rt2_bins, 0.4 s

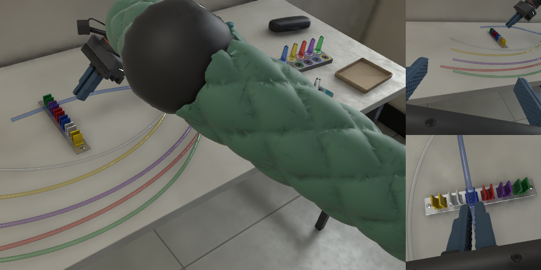R 893 -553 886, 43 47 -77, 81 -58 10, 6. L 709 -11 977, 60 -78 -19, -80 -58 -13, 110. Camera 471 120 1475, 15 -73 -67, -95 -28 10

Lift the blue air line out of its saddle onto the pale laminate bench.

0 152 105 128 128 131 109 245 128 128 128 128 128 128 0
